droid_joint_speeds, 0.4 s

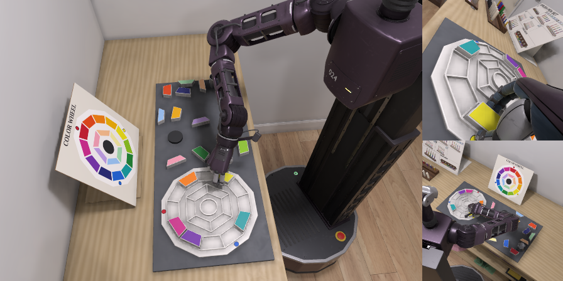R joints 59 39 -96 110 29 -48 50, 438 -28 33, 1 0 -100, 76 65 1, 31, tips 13 17 104, 20 60 105, 5 60 104, -8 35 47, -18 35 43. Torso joints 736. Base. Camera 661 407 893, -23 -54 -81, -91 41 -2

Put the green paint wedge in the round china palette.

[0.08, 0.27, 0.11, 0.22, 0.10, -0.15, 0.09, 0.44, 0.000, -0.014, 0.001, 0.000, 0.013, 0.000, 0.000, 0.012, 0.002, 0.000, -0.003, 0.013, 0.002, -0.006, 0.013, 0.000, 0.000, 0.000, 0.000]
